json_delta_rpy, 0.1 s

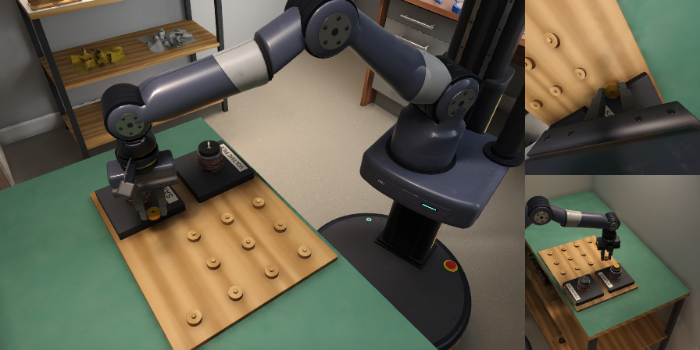R 623 -292 79, 0 1 -100, 86 -51 0, 26. Base. Camera 885 209 656, -56 -48 -68, -66 75 1

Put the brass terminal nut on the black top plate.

{"arm": {"position": {"x": -21.7, "y": -5.7, "z": 8.4}, "rotation": {"roll": 0.1, "pitch": -0.1, "yaw": 3.9}, "grip": 0.12}}
